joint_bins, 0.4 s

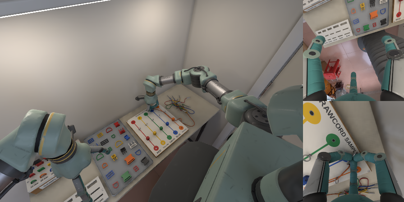R joints 76 44 -98 71 -118 82 -102, 564 -349 779, 1 0 -100, 31 -95 0, 3, tips 0 -12 132, 7 5 133, -7 5 133. L joints 111 42 -93 120 -108 112 -48, 406 171 1070, 0 0 -100, 0 -100 0, 142, tips 0 82 147, 71 -41 147, -71 -41 147. Torso joints 365. Base. Camera 159 149 1537, 43 -54 -73, -78 -62 -1

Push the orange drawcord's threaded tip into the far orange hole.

127 125 128 124 127 127 129 0 128 128 128 128 128 128 128 128 128 128 128 128 128 128 128 128 255 128 128 128 128 128 128 128 128 128 128 128 128 128
